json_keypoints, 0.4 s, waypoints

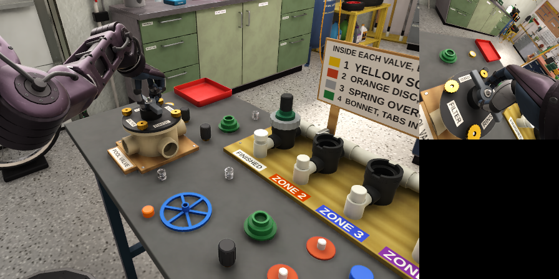R 446 -231 141, 0 1 -100, 98 19 0, 29, tips 13 17 104, 20 59 106, 5 59 105, -8 34 55, -18 33 50. Base. Camera -16 -810 471, 65 54 -53, 62 -78 -5
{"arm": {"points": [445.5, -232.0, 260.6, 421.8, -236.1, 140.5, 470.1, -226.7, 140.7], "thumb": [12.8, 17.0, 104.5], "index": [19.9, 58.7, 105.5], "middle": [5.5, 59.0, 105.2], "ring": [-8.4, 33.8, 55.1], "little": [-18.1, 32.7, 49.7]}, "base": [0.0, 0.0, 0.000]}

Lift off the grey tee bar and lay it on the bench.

{"arm": {"points": [445.4, -235.3, 290.3, 429.6, -237.9, 170.3, 461.1, -231.6, 170.3], "thumb": [14.8, 36.2, 100.2], "index": [18.9, 49.4, 103.2], "middle": [4.4, 49.9, 101.8], "ring": [-8.4, 33.8, 52.1], "little": [-16.7, 32.7, 46.3]}, "base": [0.0, 0.2, 0.000]}
